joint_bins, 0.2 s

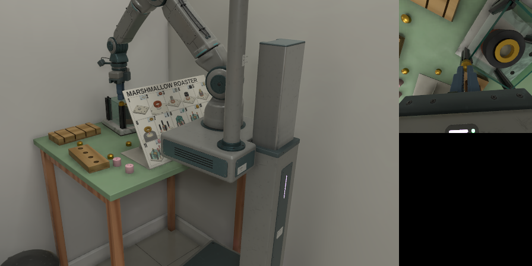R joints -16 35 -15 101 12 46 -29, 578 44 173, 0 0 -100, 42 -91 0, 6. Torso joints 593. Base. Camera -640 1029 617, 57 -73 -37, -78 -62 2

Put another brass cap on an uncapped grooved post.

123 115 131 142 122 126 121 73 128 128 128 128
